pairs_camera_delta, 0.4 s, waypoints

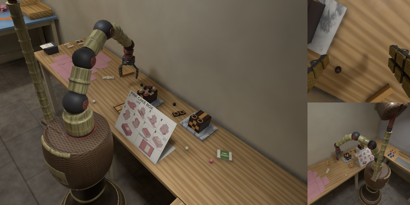R -201 -212 1856, -6 77 64, -98 -16 10, 115. Base. Camera 1222, 7 -76 -65

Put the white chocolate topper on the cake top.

position x=-119 y=-23 z=+95 rotation rx=+0.9 ry=-7.0 rz=-5.6 grip=+3 | base forward=+0 left=+0 turn_left=+0.0
